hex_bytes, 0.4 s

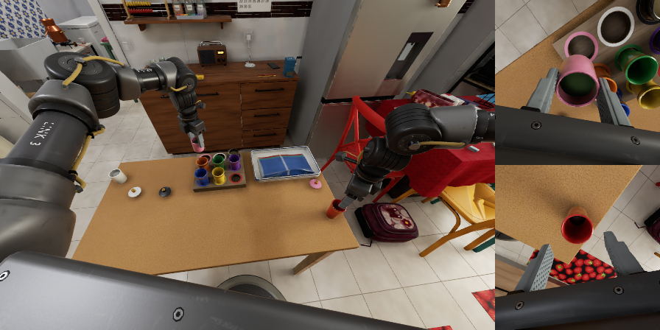R 336 496 282, 0 100 0, 62 0 79, 66. L -224 489 556, 1 100 -1, 78 -1 -62, 48. Base. Camera 634, 0 76 65, 100 0 0

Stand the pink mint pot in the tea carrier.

80080080080080080066785E82D9D08008008009DB800800800
